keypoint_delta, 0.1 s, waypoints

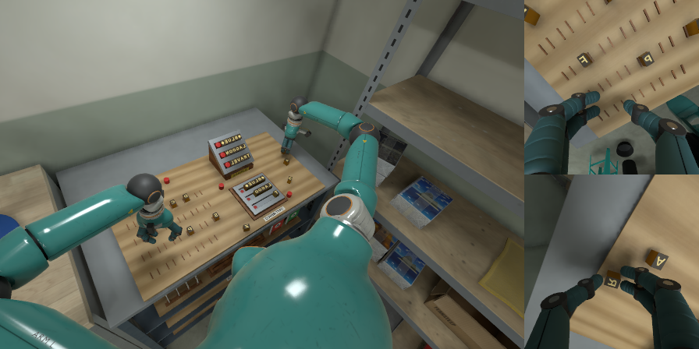R 220 761 848, 0 100 1, -32 1 -95, 24, tips 0 -21 145, 12 20 146, -12 19 146. L -202 706 341, 0 100 0, 100 0 2, 32, tips 0 25 146, 12 -24 146, -12 -24 147. Base. Camera 1657, 10 75 66, 99 -14 0

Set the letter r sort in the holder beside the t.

R499507500497500492503500508t500504500i500496500m500496500 L498500501499499499508500499t500500500i500500500m500502500 B500500500
